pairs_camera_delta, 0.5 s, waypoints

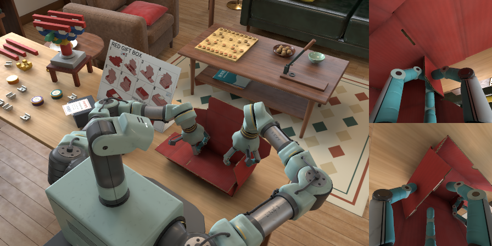R 197 128 1259, -11 63 77, -84 -47 26, 70, tips 0 -40 145, 38 22 146, -39 22 147. L 60 99 1430, 27 56 79, -78 -36 52, 0, tips 0 10 131, 6 -5 132, -4 -5 132. Base. Camera 1806, 0 -74 -67

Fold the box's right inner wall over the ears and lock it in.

R: position x=+55 y=+12 z=-43 rotation rx=+4.4 ry=-11.6 rz=-10.5 grip=+2 thumb thumb_x=+0 thumb_y=-4 thumb_z=+2 index index_x=+0 index_y=+0 index_z=+0 middle middle_x=+0 middle_y=+0 middle_z=+0 | L: position x=+0 y=+2 z=+3 rotation rx=-0.2 ry=-0.1 rz=+0.2 grip=+11 thumb thumb_x=+0 thumb_y=-17 thumb_z=-12 index index_x=-20 index_y=+13 index_z=-21 middle middle_x=+20 middle_y=+14 middle_z=-21 | base forward=+0 left=+0 turn_left=+0.0
